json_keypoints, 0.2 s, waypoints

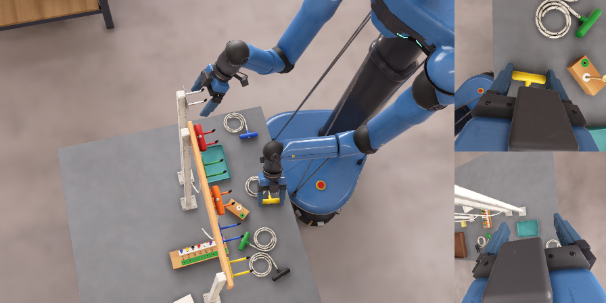R 554 -216 320, 58 0 -82, -28 -94 -20, 94. L 479 146 20, 28 51 -82, 87 -49 0, 69. Base. Camera 969 379 1804, -24 -25 -94, -82 57 6
{"right": {"points": [484.5, -215.9, 417.8, 569.8, -162.2, 331.3, 537.4, -268.9, 308.0]}, "left": {"points": [445.9, 84.9, 117.9, 518.2, 123.7, 19.8, 440.7, 167.3, 20.2]}, "base": [0.0, 0.0, 0.000]}

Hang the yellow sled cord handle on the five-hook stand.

{"right": {"points": [484.4, -216.0, 417.8, 569.8, -162.2, 331.3, 537.3, -268.9, 308.0]}, "left": {"points": [446.1, 84.5, 130.2, 513.8, 126.0, 32.0, 445.9, 164.2, 32.3]}, "base": [0.0, 0.1, 0.000]}
